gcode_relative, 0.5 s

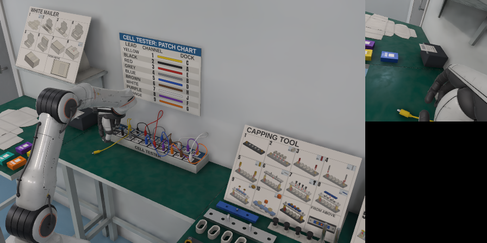R 686 93 65, -15 18 -97, 75 67 1, 7, tips 25 46 155, 25 87 157, 9 62 105, -14 57 94, -30 56 85. Base. Camera -620 -691 983, 83 26 -49, 29 -96 -1

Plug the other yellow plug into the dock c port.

G91 G1 X-14.8 Y13.7 Z-23.4 A0.0 B0.1 C1.7 S8.5
M100 (index) 0.6 1.6 0.4
